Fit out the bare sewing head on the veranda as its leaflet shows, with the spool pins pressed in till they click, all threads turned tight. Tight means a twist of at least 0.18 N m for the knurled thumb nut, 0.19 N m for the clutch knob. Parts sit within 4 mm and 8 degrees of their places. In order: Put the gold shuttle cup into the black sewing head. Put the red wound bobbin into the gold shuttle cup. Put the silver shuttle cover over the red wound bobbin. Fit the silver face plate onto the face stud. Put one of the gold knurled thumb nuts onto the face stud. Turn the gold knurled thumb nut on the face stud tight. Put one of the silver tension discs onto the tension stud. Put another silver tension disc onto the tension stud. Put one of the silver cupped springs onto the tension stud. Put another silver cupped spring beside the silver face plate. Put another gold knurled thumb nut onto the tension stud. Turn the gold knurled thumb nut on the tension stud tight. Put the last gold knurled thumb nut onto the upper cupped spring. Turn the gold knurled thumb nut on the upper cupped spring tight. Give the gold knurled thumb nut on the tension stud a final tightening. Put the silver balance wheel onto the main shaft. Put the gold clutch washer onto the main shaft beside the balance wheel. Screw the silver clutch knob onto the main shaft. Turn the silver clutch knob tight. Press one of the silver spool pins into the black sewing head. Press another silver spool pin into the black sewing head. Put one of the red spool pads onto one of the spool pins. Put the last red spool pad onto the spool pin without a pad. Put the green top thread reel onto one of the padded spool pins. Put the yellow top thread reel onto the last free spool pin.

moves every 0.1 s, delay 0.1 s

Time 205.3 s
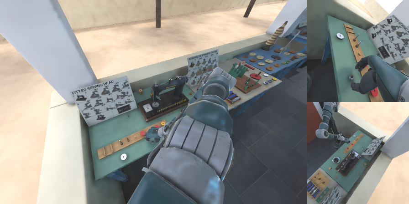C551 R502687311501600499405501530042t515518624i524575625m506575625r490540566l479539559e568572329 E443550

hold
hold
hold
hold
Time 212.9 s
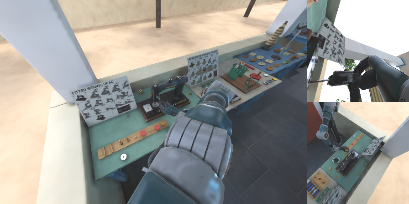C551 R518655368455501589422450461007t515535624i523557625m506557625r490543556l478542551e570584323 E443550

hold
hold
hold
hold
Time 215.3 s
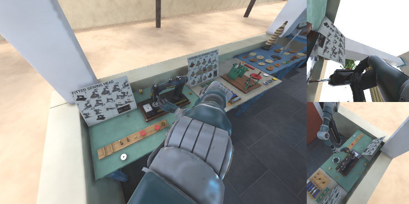C551 R515655375452501588424450459007t515535624i523557625m506557625r490543556l478542551e569586324 E443550

R497499504
hold
hold
R500499499t500505499i500497499m500498500
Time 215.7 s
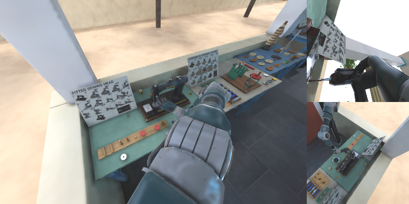C551 R514655378452501588424450459007t515535624i523557625m506557625r490543556l478542551e568586324 E443550

Rt499500500i500499500m500499500
Rt500499500i500501500m500501500
Rt500499500i499502500m500502500
Rt500498500i500503500m500503500
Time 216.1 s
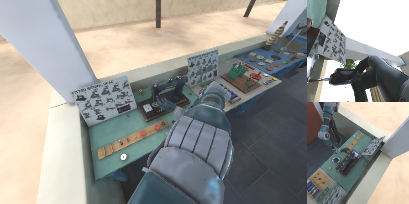C551 R514655377452501588424450459009t515534624i524558626m506558625r490543556l478542551e568586324 E443550

R501500497t500497500i500503500m500503500
R505499488t500491500i500509500m500509500r500498504l500499503
R508499479t500493500i500508500r500499503
R507499475498501499500r500498507l501498506
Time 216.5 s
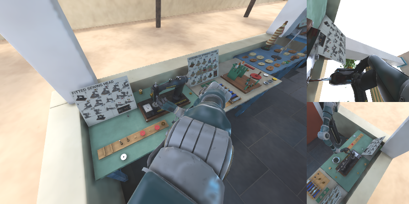C551 R515655376452501588424450459018t515530624i523563626m506563625r490543557l478541551e569586323 E443550

R500500476495502499500l501499504
R486501480490504498500r500500504l500500503
R471502486484506497500r500500502l500500502
R456502492479508496500r500500502
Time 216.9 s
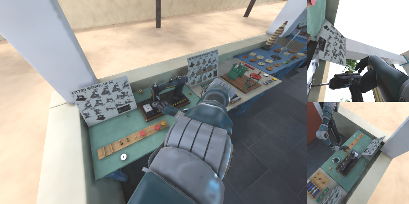C551 R515655367455509589422449465028t514525624i523569626m506568625r490541563l478540557e570581324 E443550

R447502497475509496500
R444503500473510495500l501500501
R445505502473510495500r500500501
R449507503473509495500
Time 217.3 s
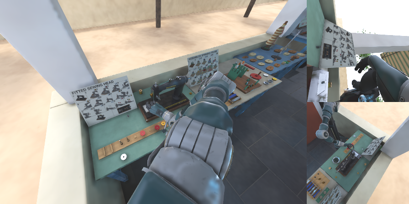C551 R492658365471546584415448499028t514525624i523569626m506568625r490541565l479539559e568576328 E443550

R452509503472509496500l500500501
R455511503472509496500e485511505
R458513502472509497500
R461514503472509497500
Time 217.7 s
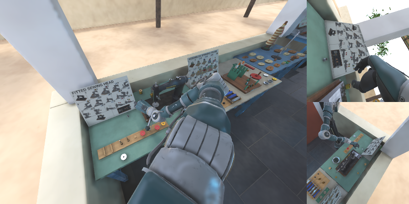C551 R473664366485576563414459529028t514525624i523569626m506568625r490541566l479539560e562581330 E443550

R464516503472510497500
R466518503472510497500
R467522502473509497500
R469527502474508497500
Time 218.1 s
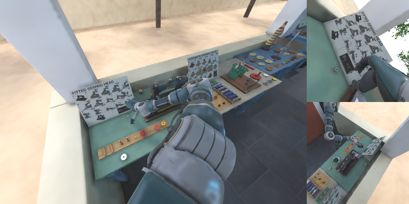C551 R460672367494594534417476551028t514525624i523569626m506568625r490541566l479539560e554587332 E443550

R472531502476508497500
R481529501483506498500
R490524500491503499500
R498514498
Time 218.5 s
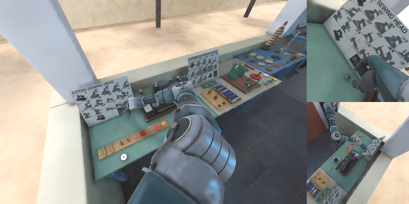C551 R448685366501600501423500564028t514525624i523569626m506568625r490541566l479539560e536594333 E443550

R500504498
R501500498500501500500
hold
hold
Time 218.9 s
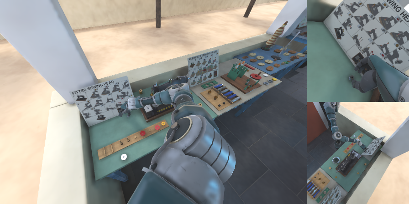C551 R448688366501600499423501564028t514525624i523569626m506568625r490541566l479539560e535595333 E443550

hold
R501499499
hold
hold
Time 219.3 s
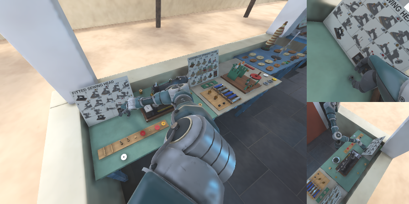C551 R448688367501600499423501564028t514525624i523569626m506568625r490541566l479539560e535595333 E443550

R501506499
R501515499
R501520498
R500519499
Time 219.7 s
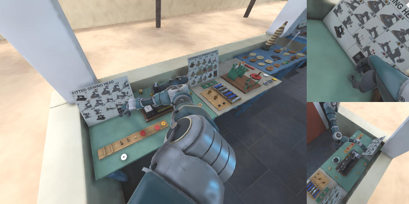C551 R448692367501600499423501564028t514525624i523569626m506568625r490541566l479539560e533598331 E443550

R501512499e493504499
hold
hold
hold
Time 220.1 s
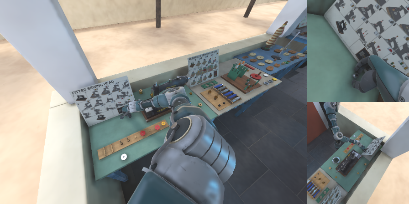C551 R448696367501600499423501564028t514525624i523569626m506568625r490541566l479539560e532599331 E443550

hold
hold
hold
R501499498
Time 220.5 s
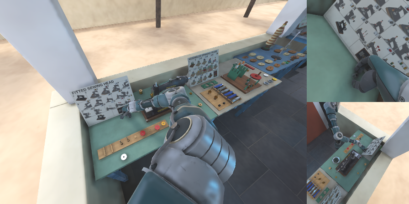C551 R448696367501600499423501564028t514525624i523569626m506568625r490541566l479539560e532599331 E443550

hold
hold
hold
hold
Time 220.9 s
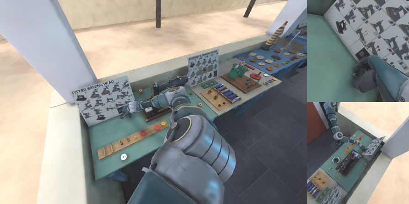C551 R448696367501600499423501564028t514525624i523569626m506568625r490541566l479539560e532599331 E443550

hold
Rt501504500i500495500m500495500
Rt501509500i500489500m500490500
Rt501502500i500498500m500499500
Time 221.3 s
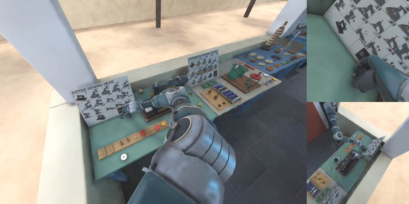C551 R448696367501600499423501564024t515527624i523566626m506566626r490541566l479539560e532599331 E443550

Rt500507499i500497499m500497499r500500498l500500498
Rt500501500i500496500m500496500r500499500l500499500
Rt500503500i500495500m500495500
Rt500502501i500496500m500496500r500500501
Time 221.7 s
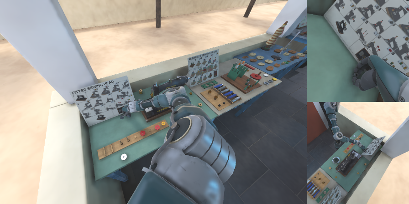C551 R448696367501600499423501564012t515533624i524560626m506560625r490540565l478539559e532599331 E443550

Rt500499501m501500500
Rt500503499i500497499m500498499r500500499
Rt501506498i499496499r500500497l501501498
Rt501505498i499498499
